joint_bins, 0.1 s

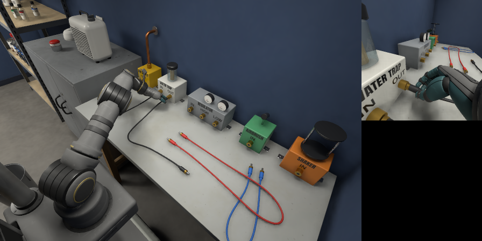R joints -17 62 38 63 94 -85 -9, 604 212 47, 63 0 -77, -1 -100 0, 5, tips 7 32 104, 19 50 105, 4 50 103. Torso joints 464. Base. Camera 58 -369 651, 56 46 -69, 66 -75 3

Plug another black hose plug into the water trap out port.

128 130 128 125 128 128 126 0 127 128 129 128 127 128 128 128 128 128 128 128 128
